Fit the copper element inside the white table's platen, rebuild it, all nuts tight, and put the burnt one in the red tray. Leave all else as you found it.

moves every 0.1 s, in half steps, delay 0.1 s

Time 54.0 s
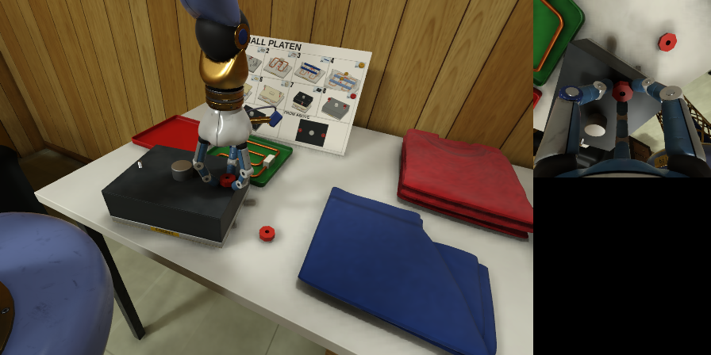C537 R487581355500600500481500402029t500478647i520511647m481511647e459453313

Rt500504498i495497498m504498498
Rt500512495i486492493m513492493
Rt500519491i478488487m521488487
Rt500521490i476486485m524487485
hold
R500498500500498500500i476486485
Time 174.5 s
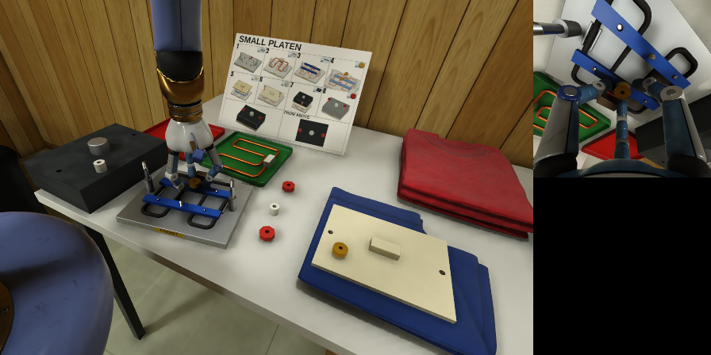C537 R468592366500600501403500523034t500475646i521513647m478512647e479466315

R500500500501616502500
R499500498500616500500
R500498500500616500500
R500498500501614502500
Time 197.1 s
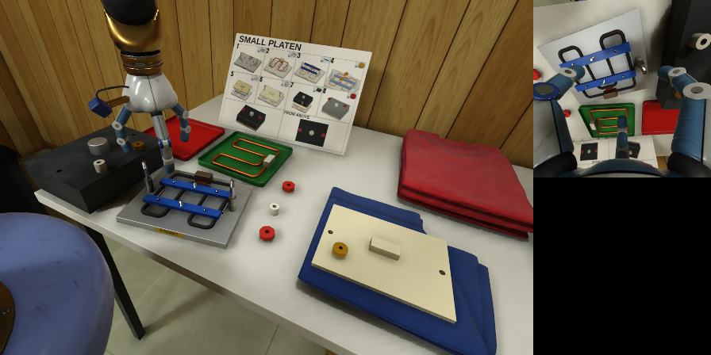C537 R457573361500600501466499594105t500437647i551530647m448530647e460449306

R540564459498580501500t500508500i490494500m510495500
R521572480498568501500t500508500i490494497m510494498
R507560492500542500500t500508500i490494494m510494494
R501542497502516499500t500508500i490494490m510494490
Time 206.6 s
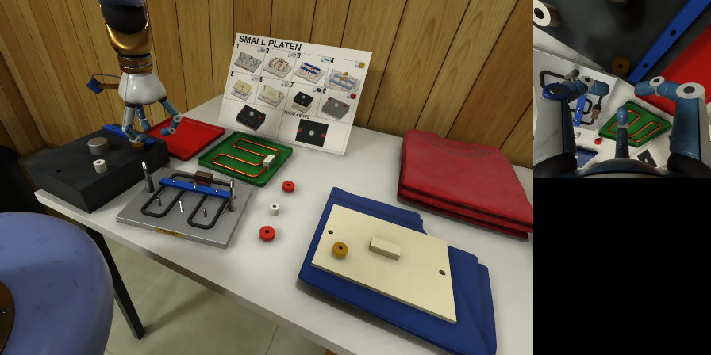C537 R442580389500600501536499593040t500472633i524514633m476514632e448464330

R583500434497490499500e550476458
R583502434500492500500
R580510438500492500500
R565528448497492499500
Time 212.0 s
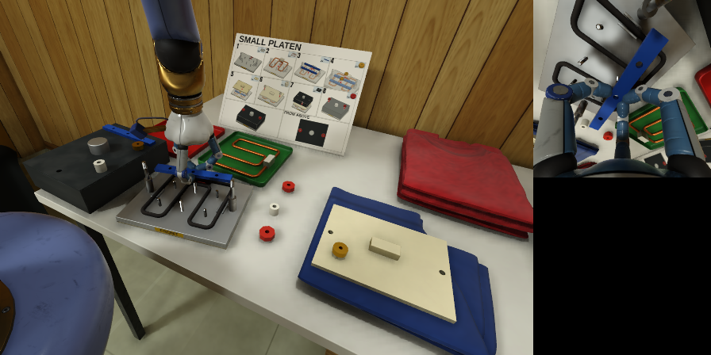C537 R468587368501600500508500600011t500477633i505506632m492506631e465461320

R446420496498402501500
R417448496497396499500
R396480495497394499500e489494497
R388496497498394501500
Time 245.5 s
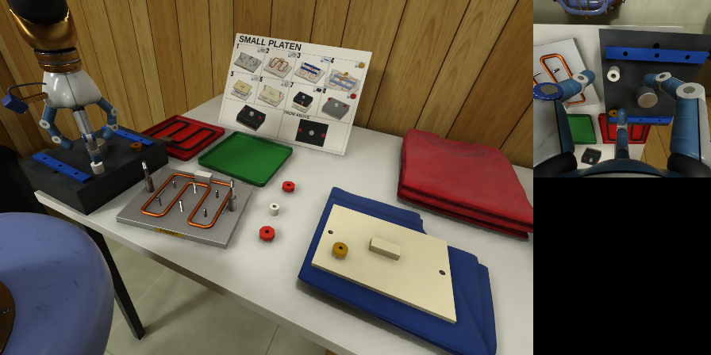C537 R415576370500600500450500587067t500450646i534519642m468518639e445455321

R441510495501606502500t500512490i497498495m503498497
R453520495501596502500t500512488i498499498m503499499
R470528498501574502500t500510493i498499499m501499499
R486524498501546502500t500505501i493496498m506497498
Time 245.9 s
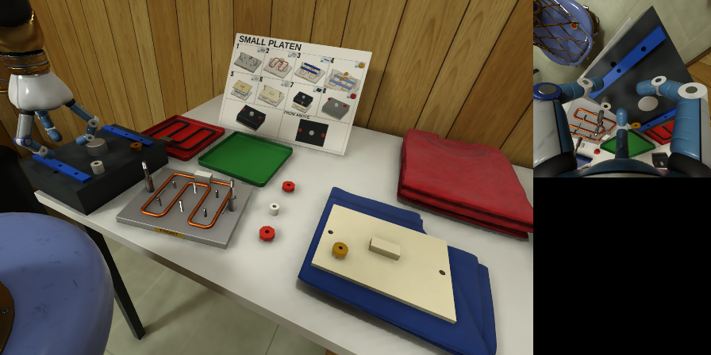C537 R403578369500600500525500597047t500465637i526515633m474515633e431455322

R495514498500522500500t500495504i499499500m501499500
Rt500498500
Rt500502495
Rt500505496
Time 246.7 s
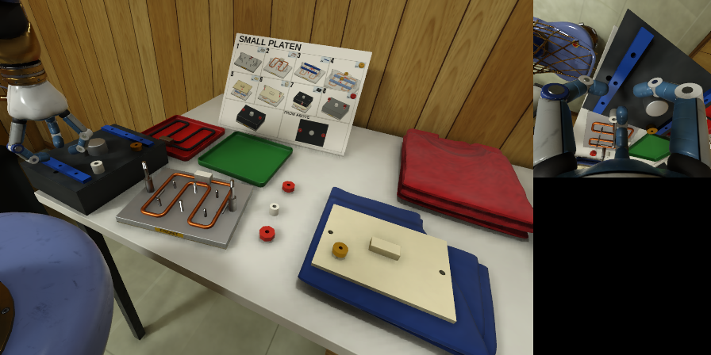C537 R401581369500600500545500589033t500472632i520512630m480512630e427456323

hold
hold
R499520498
R499538494500502500500
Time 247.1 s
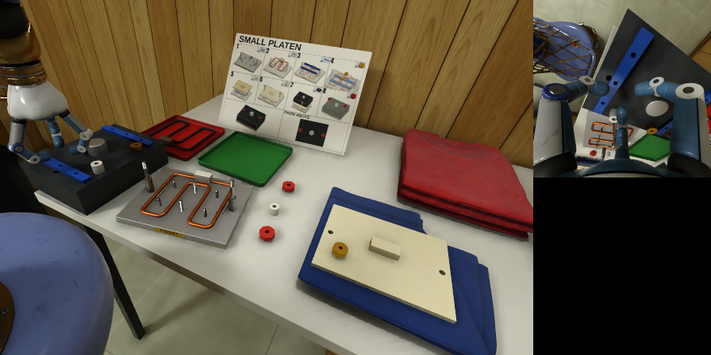C537 R401581369500600500545500589040t500472633i524514633m476514633e427456323

R497540495
R498530496
R500516500501500502500
R500506500
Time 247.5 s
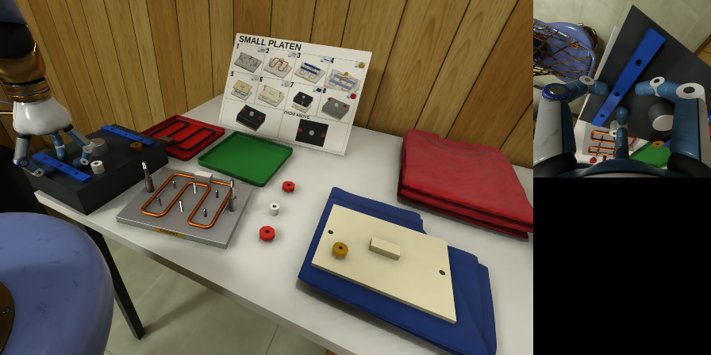C537 R400589368500600500546500589040t500472633i524514633m476514633e425460327

hold
hold
Rt500505500i496497500m504498500
hold
Ri496497500m504498500
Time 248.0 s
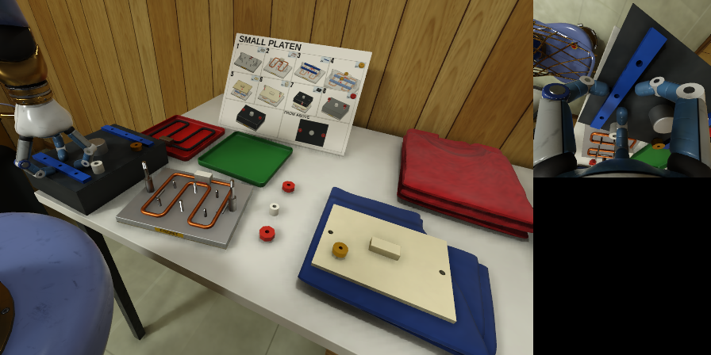C537 R400590368500600500546500589039t500473633i524514633m476514632e426460327

Rt500503500i496498500m504498500
Ri496498500m504498500
Rt500503500i496498500
Rt500498500i496498500m504498500
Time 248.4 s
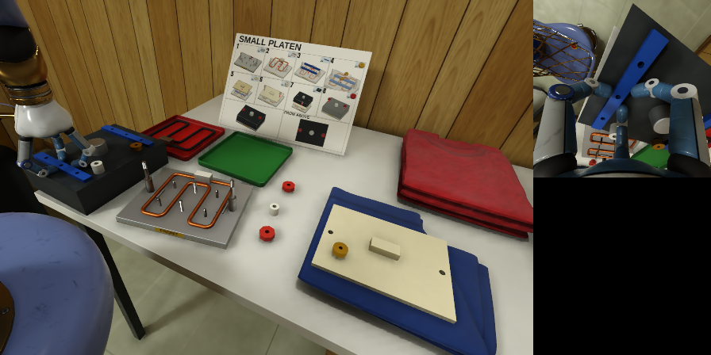C537 R400590368500600500546500589027t500478632i519511632m481511632e426460327

Ri496498500
Ri499499500m499500500
Rt500503500i499499499m501499499
Rt500505498i497498497m503498497
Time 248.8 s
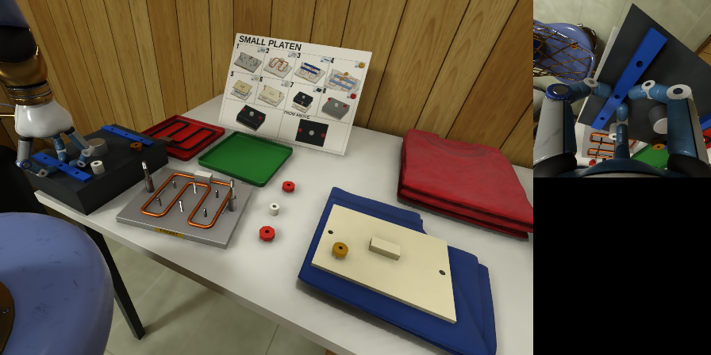C537 R400590368500600500546500589024t500477632i515509632m484510632e426460327

Rt500506498i494496496m506496497
hold
Rt500506498
Ri497496498
hold
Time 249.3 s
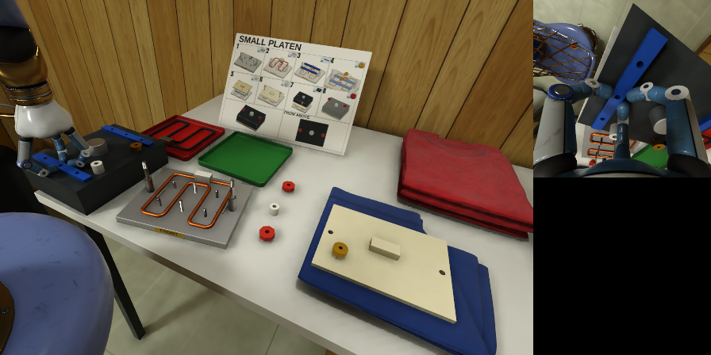C537 R400590368500600500546500589018t500479632i511509630m488509631e426460327

Rm502496498
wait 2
R502488499i499495498
R502472499e514486488
R504454500500498500500
R514440502500496500500
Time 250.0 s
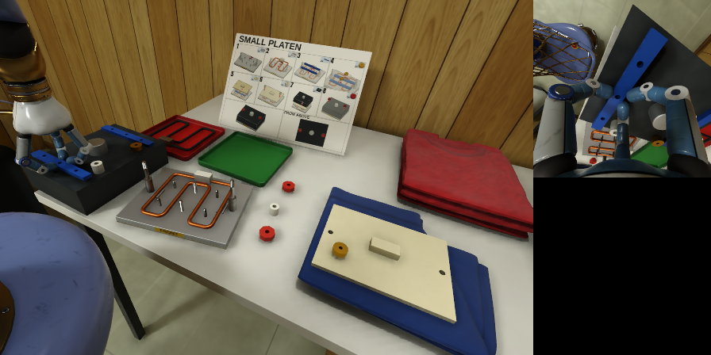C537 R401587368500600500546500589018t500479632i511509631m488509630e427459326

R543438500500494500500
R572446499499492498500
R592468499497492499500
R602490501497492499500t500506497i499494499m501495499
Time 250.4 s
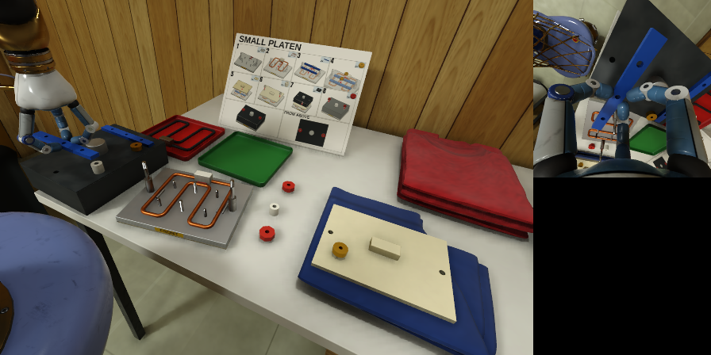C537 R409575368500600501542499591018t500479632i511509631m488509630e434452318

R606500499500492500500
R606500499500492500500
R606498499499492498500
R606500501499492498500
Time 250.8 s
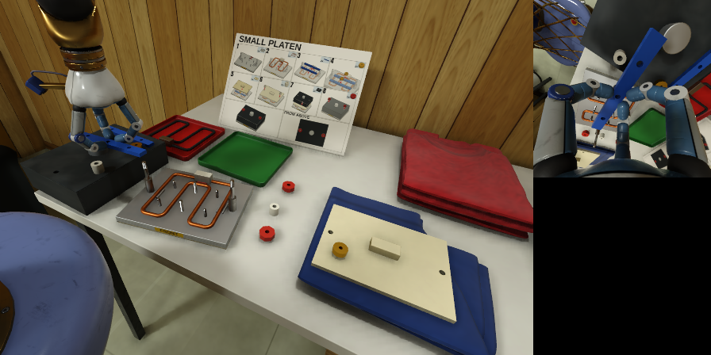C537 R431573368499600500536500593017t500479632i511509631m488509631e445450314

R606500501499492498500
R606502499500492500500
R598518498500492500500
R588540499501492497500
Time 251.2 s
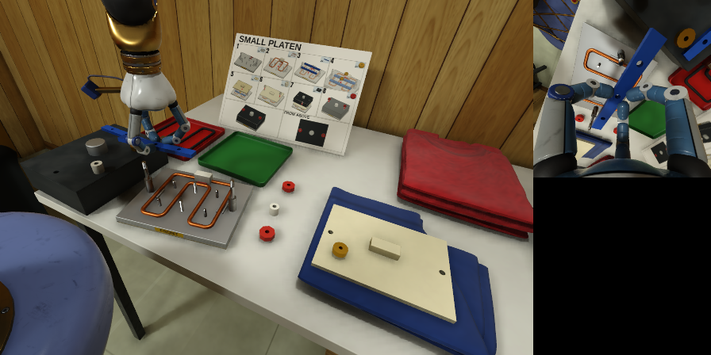C537 R454574368499600500531500595017t500479632i511508632m488509631e455451312

R559560501501492497500
R530570500500494500500
R512560501500496500500e522536529
R503540501t500507496i500494498m500495499e511524521
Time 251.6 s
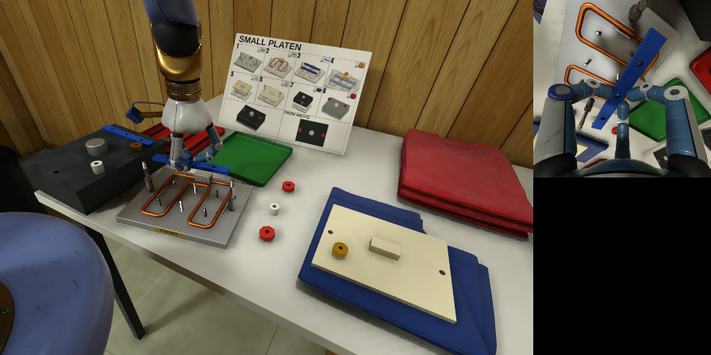C537 R468585368499600500525501597017t500479632i511508632m488509631e464458318

R497520499e502510512
R497508499e498504505
R500504500e498502501
hold
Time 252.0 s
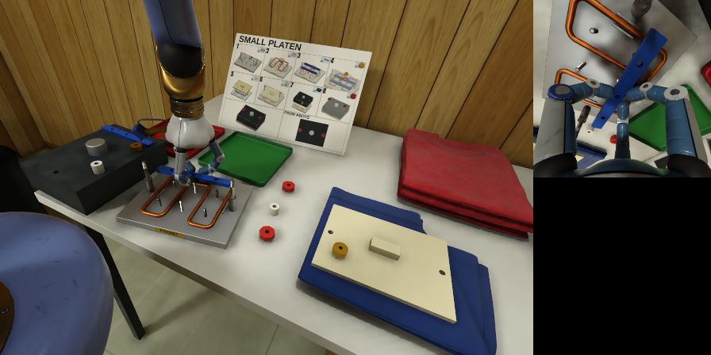C537 R468591368499600500524500597018t500479632i511508632m488509632e466462321

hold
hold
hold
R501506497507500496500
R501512497514502493500
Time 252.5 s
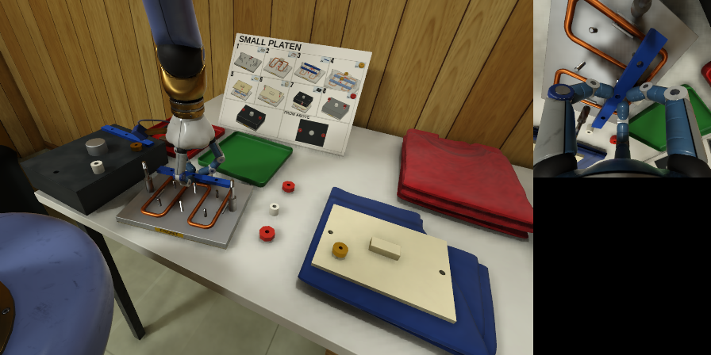C537 R468592368500600501524500597018t500479632i511508632m488509632e466462321

R499508498
R500502500
hold
R500500500
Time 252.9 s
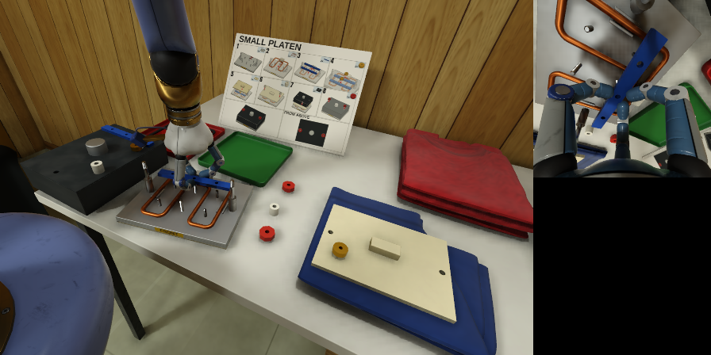C537 R468593368503600506525493597018t500479632i511508632m488509632e463461321

hold
Rm499495498
hold
hold
R500506500
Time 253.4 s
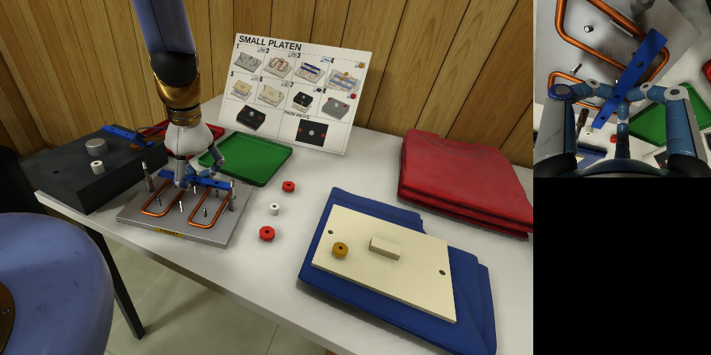C537 R468594368503600506525493597018t500479632i511509632m487509631e463461321

R500514500
R500518500
R501520497
R501518497
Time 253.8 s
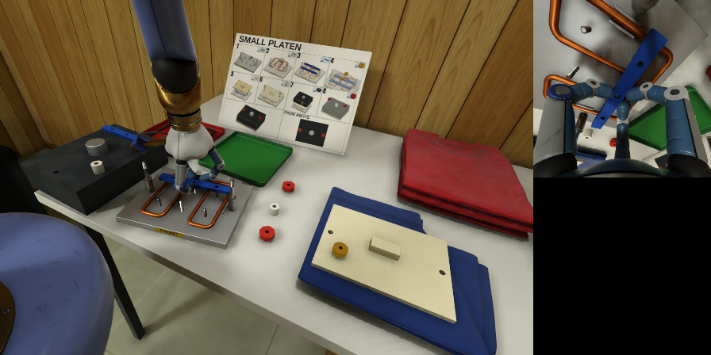C537 R468597368503600506525494597018t500479632i511509632m487509631e463463323

R500516500
R498510501
hold
Rt500506498i497496497m504497497
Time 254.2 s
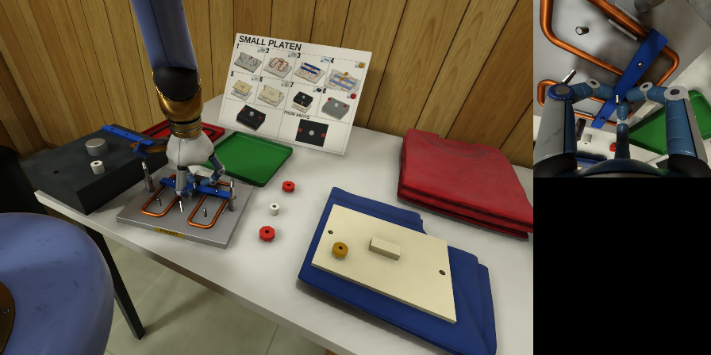C537 R468599368503600506525494597018t500479632i511508631m487509631e463465325

hold
hold
Rt500505498i499497498m502497498
Rt500501499i503499499m497499500
R500498500t500497500i509502501m492502502
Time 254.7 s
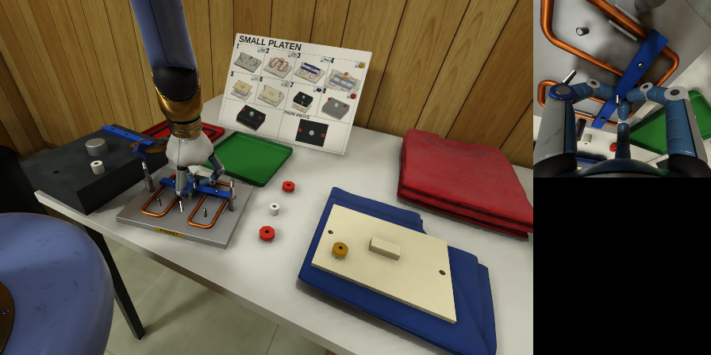C537 R468599368503600506525493597017t500479632i511509631m489509630e463465325

Rt500496500i510503501m490503502
Rt500496500i510504502m490504502
Rt500498500m495502501
Ri502501500
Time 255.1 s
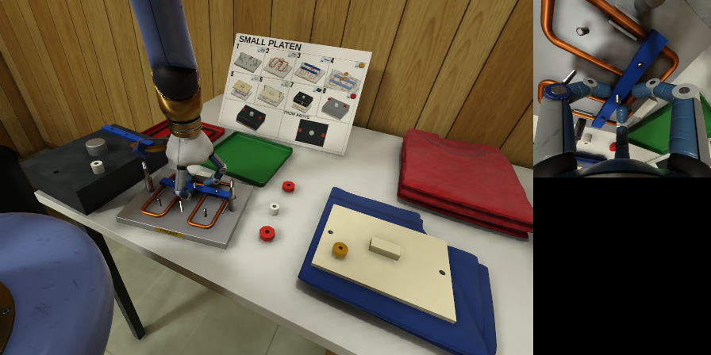C537 R468599368503600506525493597033t500475632i521512632m479512632e463465325

hold
Ri499500500
hold
R502496499t500497500i502501500m498502500
R502476499
R498452501500502500500t500498500
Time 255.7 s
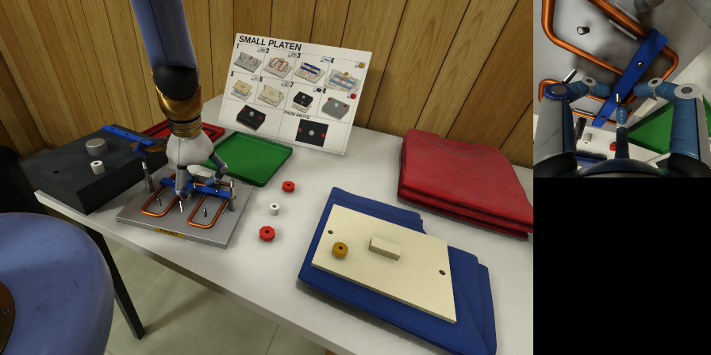C537 R468599368503600506525493597037t500473632i522513632m477513633e463465325

R489430508498506501500
R475418517496508502500
R451436539497508504500
R430462557497508504500
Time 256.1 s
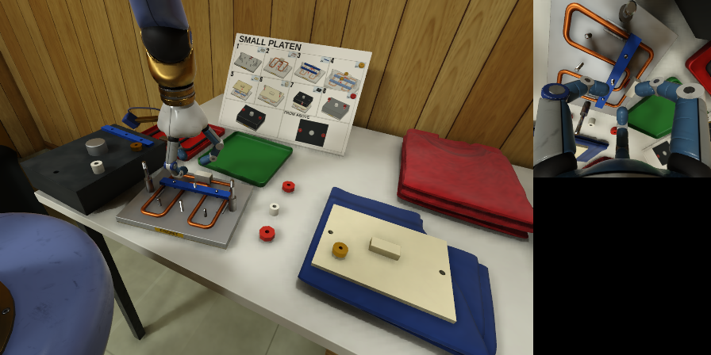C537 R465583371503600505529494595040t500472632i524514632m476514633e461457318

R419484565496508502500
R415496567498510501500
R413500568498510501500e465530545
R415500567498508501500
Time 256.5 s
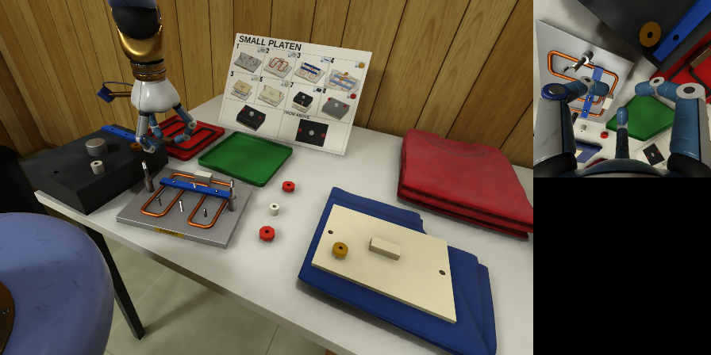C537 R447580384502600503536497593040t500472632i524514632m476514633e452459324

R415500567499508503500
R414498565499508503500
R423500560499508503500
R435502552501508502500
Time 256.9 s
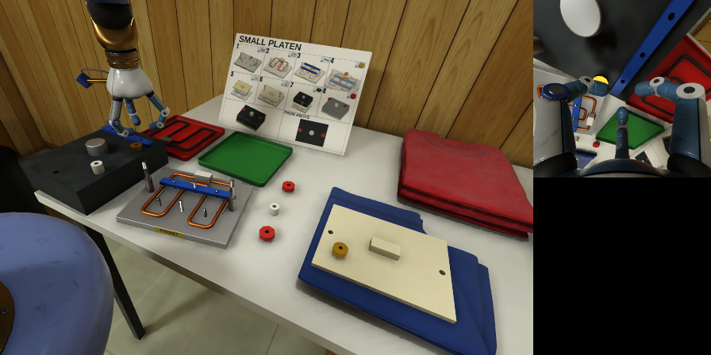C537 R429580399501600500541499591040t500472632i524514632m476514633e444467333

R454506537501506502500
R471508522
R488506511
R496502505
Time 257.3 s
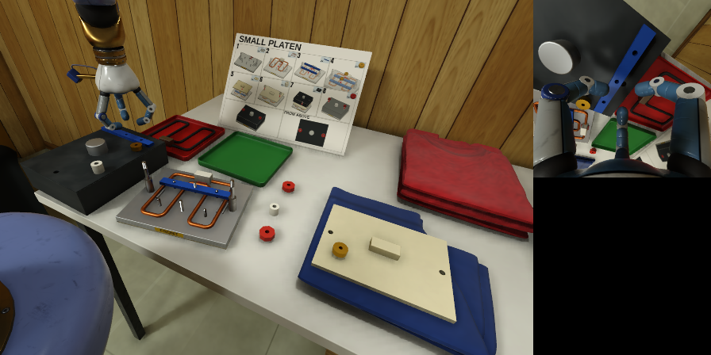C537 R420582406500600500544500590040t500472632i524514632m476514633e438474339

hold
R500500500500500500500
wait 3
R500518496500502500500
R498536492
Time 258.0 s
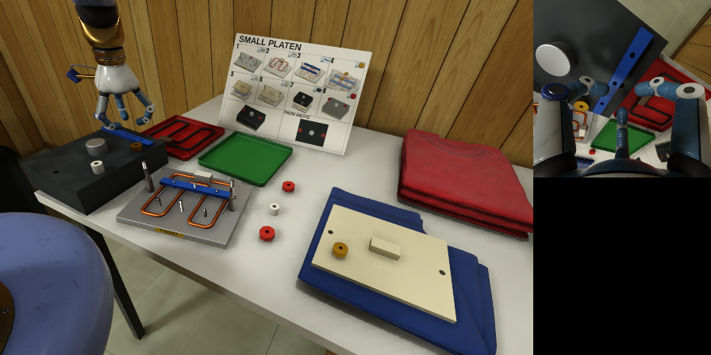C537 R420582406500600500545500590040t500472632i524514632m476514633e437475340

R499538494
R499530498
R499518498
hold
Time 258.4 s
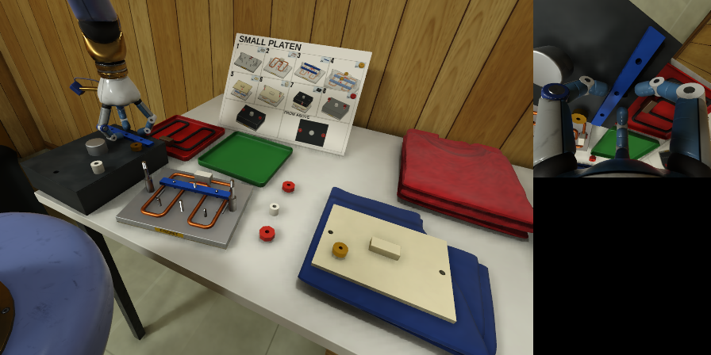C537 R419589405500600500545500589040t500472632i524514632m476514633e437478341

hold
Rt500506501i496498501m504497501
hold
hold
